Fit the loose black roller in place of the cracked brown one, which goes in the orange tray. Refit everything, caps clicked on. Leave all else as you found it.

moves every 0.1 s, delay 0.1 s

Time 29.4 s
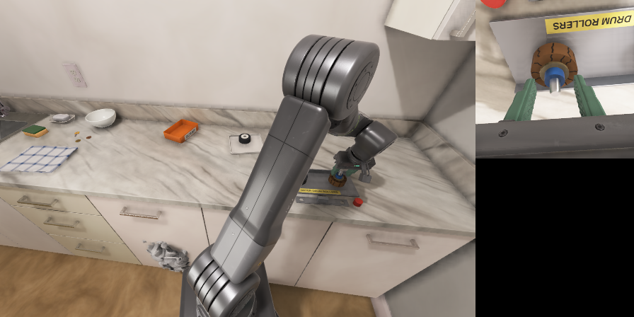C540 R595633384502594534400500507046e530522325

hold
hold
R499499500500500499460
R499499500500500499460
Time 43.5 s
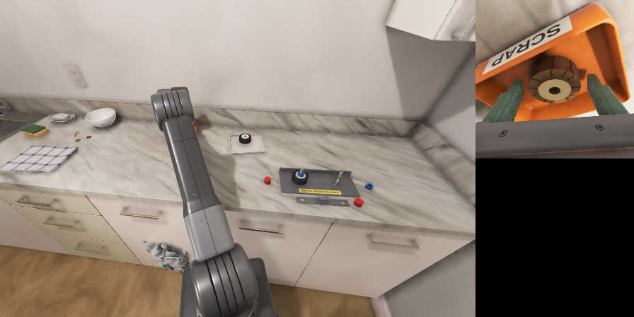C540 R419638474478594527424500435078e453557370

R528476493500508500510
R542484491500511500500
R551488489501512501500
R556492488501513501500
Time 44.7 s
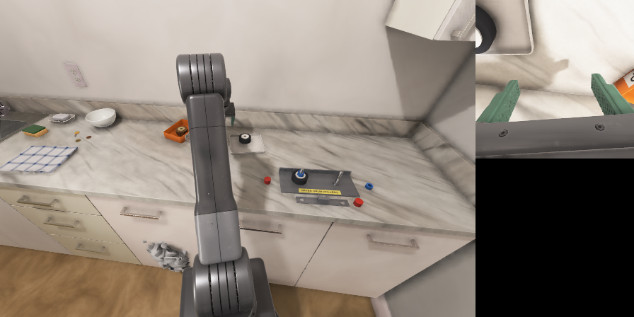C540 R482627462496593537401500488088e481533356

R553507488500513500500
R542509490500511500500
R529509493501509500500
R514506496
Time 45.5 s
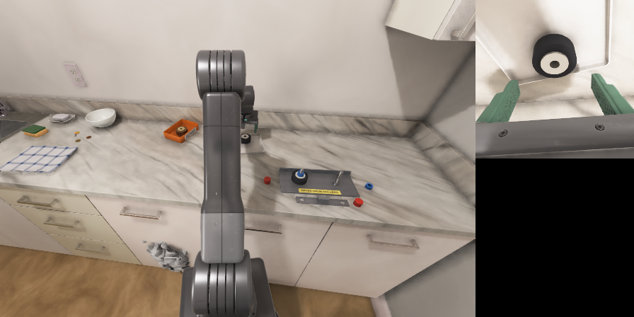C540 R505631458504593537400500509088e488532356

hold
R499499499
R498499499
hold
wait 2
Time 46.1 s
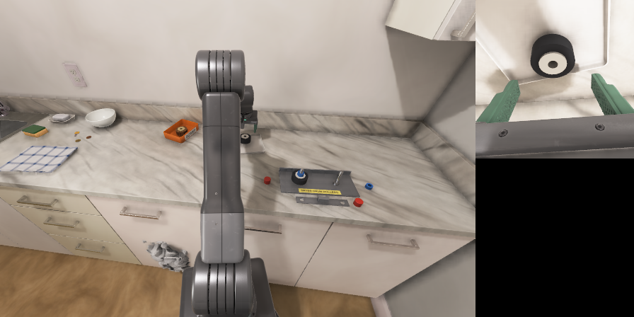C540 R505631458504593537400500509088e488532356

R500505498
R500512497
R500518498
R500520499
R500518499
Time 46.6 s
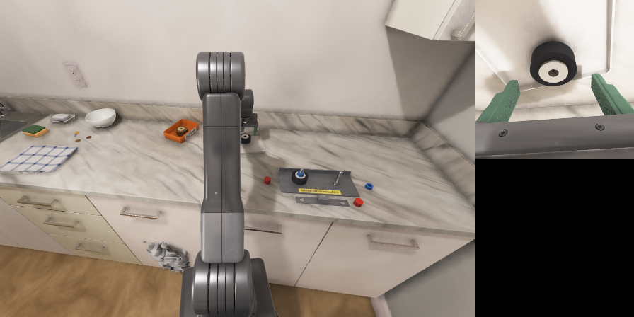C540 R505637458504593537400500509088e488534359

R500513498
R500507498
hold
hold
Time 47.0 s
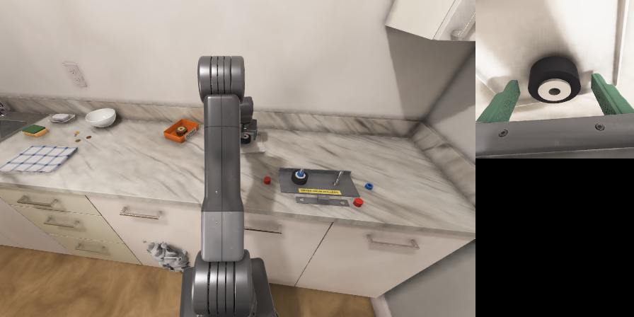C540 R505643457504593537400500509088e488536360

R500499500500500501460
R500499500500500501460
R500499499500500500460
hold
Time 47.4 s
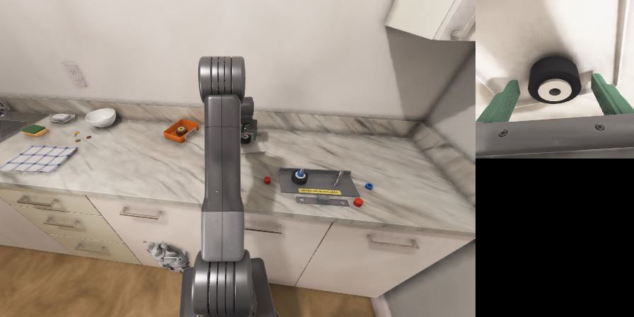C540 R505643457503593537400499509088e488536360

hold
R499499499500500500460
R500499499500500500490
R500499499500500500490
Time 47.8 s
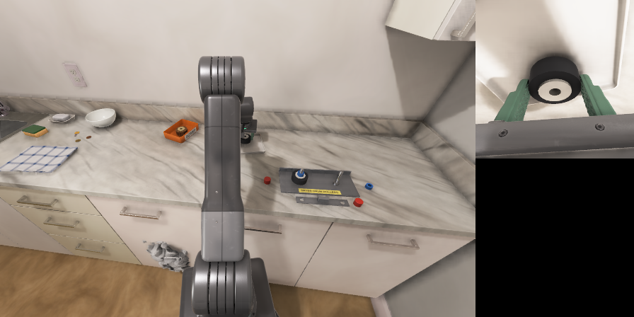C540 R505642457503593537400500509060e488536360

R500499499500500500490
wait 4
R500491499
R501483498
R509478491
R519478483
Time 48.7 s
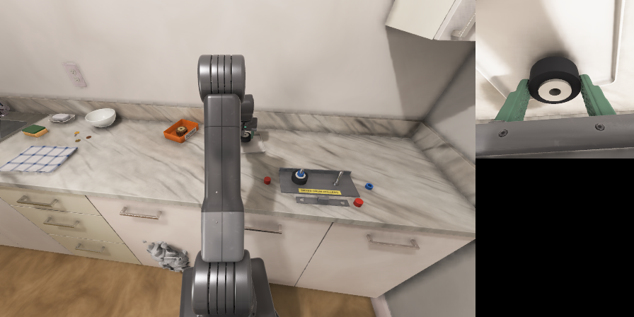C540 R506638457503593537400500509060e489533357

R530480474
R537483468
R540485466
R540487466
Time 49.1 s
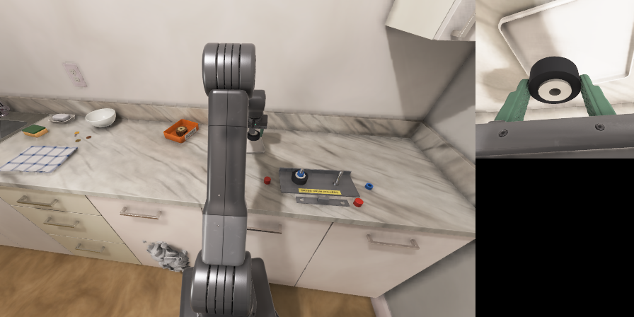C540 R519630445503593537400499509060e496525347

R540489466
R540490466
R540491465
R540491465500499500500
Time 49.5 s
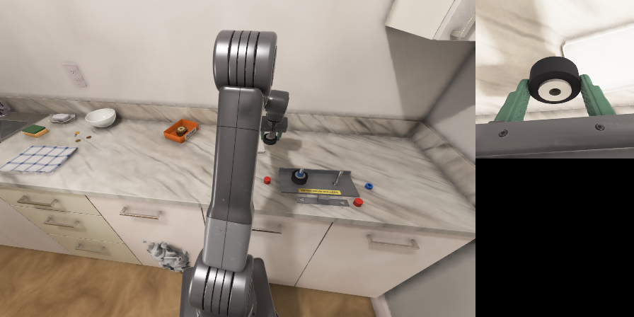C540 R537626431503593537400499509060e503520338

R540491465
R540492465
R540493465
R540493465
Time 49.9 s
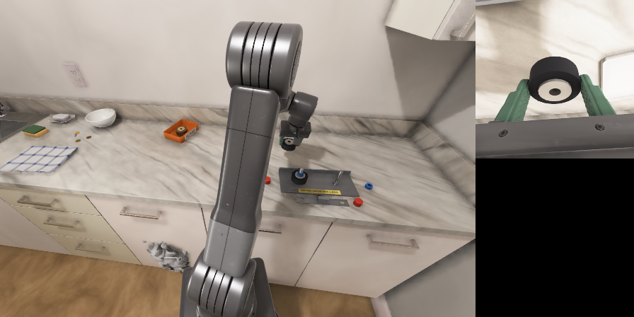C540 R555622416502593537400499508060e509517330

R540494465
R540494465
R540495466
R540496466
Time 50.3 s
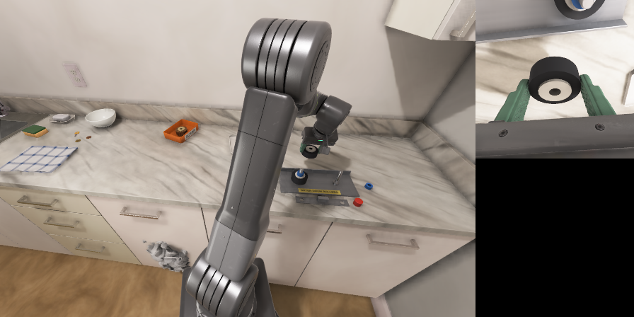C540 R574620401502593537400499508060e516517324

R540498465
R538499466500499499500
R530502473
R520505481
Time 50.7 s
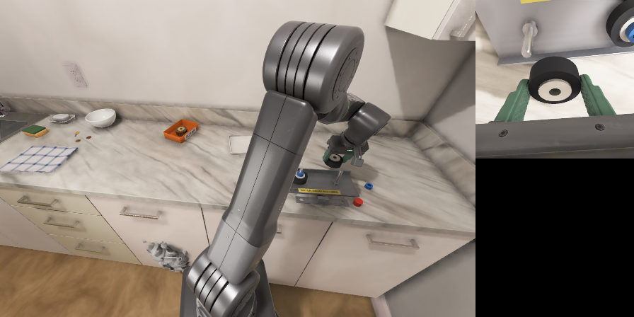C540 R592620386502593537400499507060e523518320

R510503491
hold
R499499500
hold
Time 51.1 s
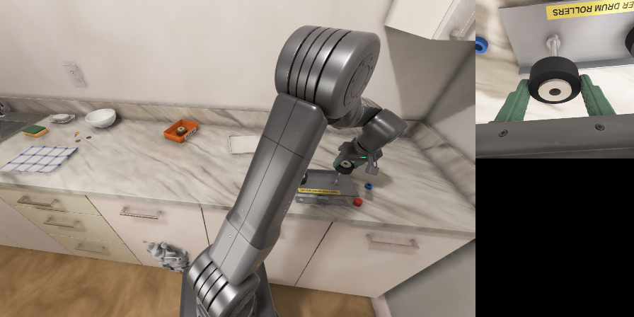C540 R595621384502593537400500507060e525518320

hold
hold
hold
R499499500
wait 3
R499502499
R499505500
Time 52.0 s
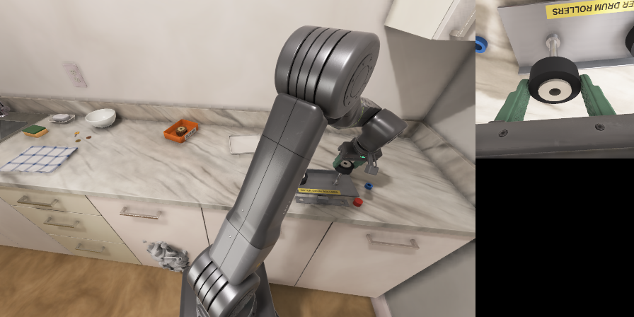C540 R595621384502593537400500507060e526518320

R499506500
R498506499
R498506499
R499506499
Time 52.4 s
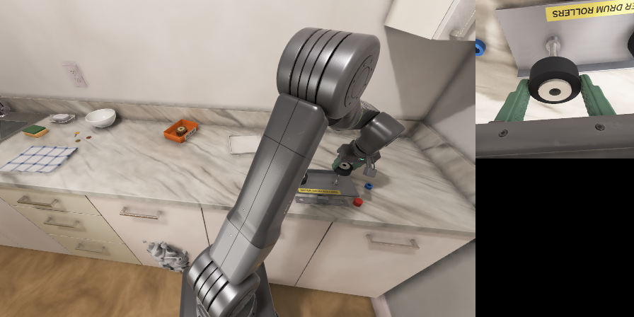C540 R595625384502593537400500507060e527519321

R499504499
R499501499
hold
hold
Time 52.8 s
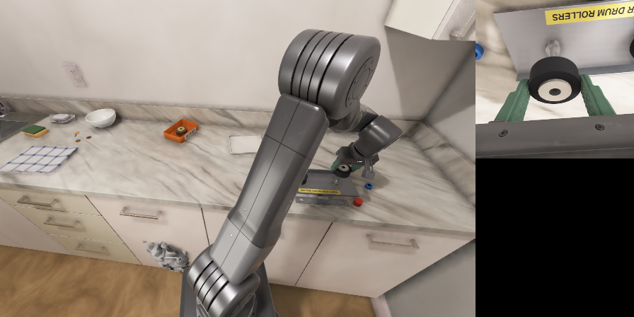C540 R595626384502593537400500507060e527519322

R499510500
R499522500
R499527500
R499524499
R499517499
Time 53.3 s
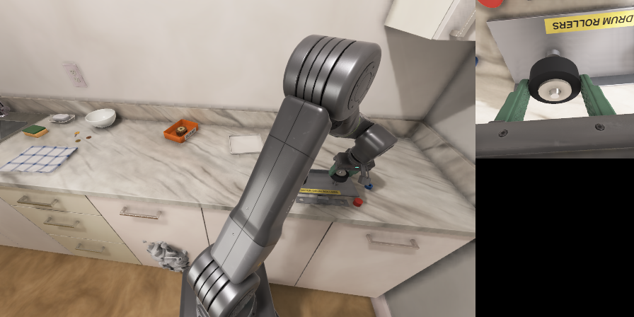C540 R595636384502593537400500507060e531523326

R499509499500500500518
R499503499
hold
hold
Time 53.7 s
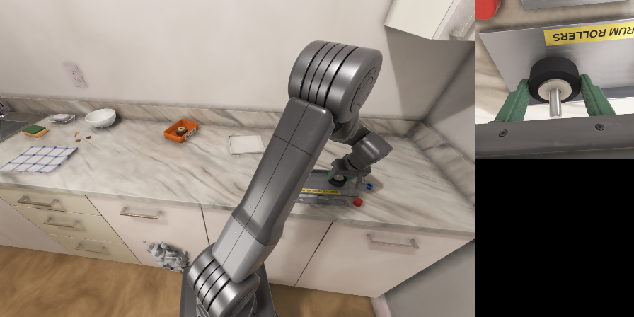C540 R595639384502593537400500507060e532524327

hold
hold
hold
hold
R499490500
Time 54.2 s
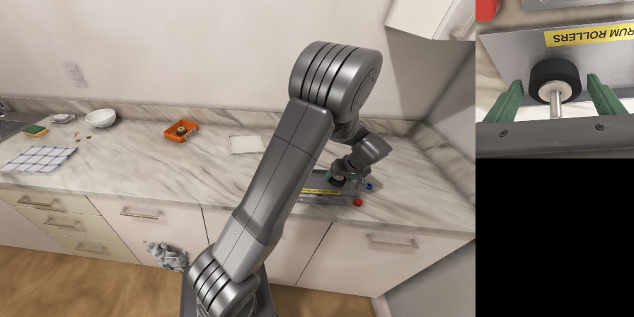C540 R595640384502593537400499507078e532524327

R500479499
R501469499
R504464498500500500468
R512464498
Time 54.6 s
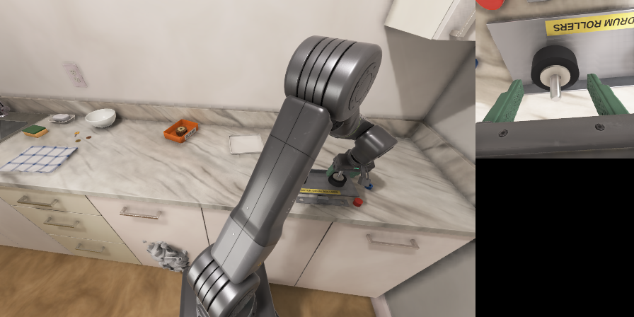C540 R596627384502593537400500507078e528520322

R521470497
R531486496
R537503495
R539517496
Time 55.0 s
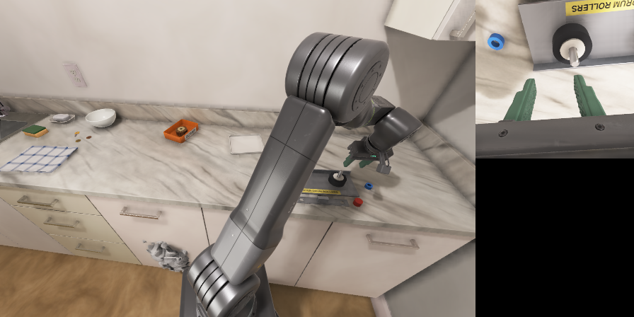C540 R609621383502593537400499507046e534523323

R536525496
R533531496
R528532496500500499500
R519527497
